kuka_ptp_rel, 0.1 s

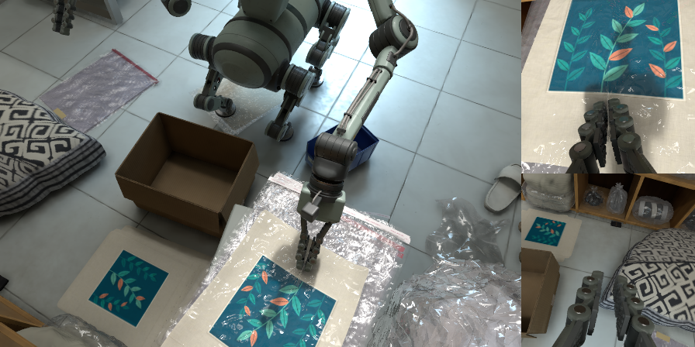R joints 14 9 32 128 23 -104 160, 528 -400 584, 70 -1 -71, 0 -100 1, 14. L joints 56 43 -46 57 47 -54 -162, 802 460 499, 63 11 -77, 18 -98 0, 4. Torso joints 64. Camera 1043 479 1227, -46 -23 -86, -45 89 0

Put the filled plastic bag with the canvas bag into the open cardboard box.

L: PTP_REL {A1 0.12, A2 0.10, A3 0.02, A4 0.21, A5 0.01, A6 -0.25, A7 0.05}
L: GRIP(6.3)
